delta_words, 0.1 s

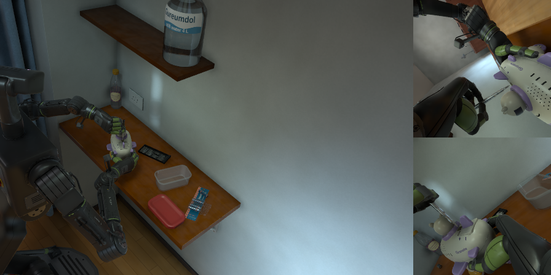R -222 1190 1301, -30 20 93, 95 1 31, 73, tips 16 3 125, 22 92 126, 5 90 125, -12 85 121, -28 104 102. L -211 1042 1316, 89 22 40, -38 -10 92, 0, tips 18 -40 105, 19 -56 107, 6 -45 63, -10 -44 55, -22 -42 50. Base. Camera 1271, 9 62 78, 99 -14 0

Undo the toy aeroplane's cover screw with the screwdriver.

R right 0 tipaway 0 close 15t505554486i498463496m501480496r500500500l500501499 L near 1 tipnear 1 cw 11 open 1t505475483i508528471m500500500r500500500l500500500 B500500500
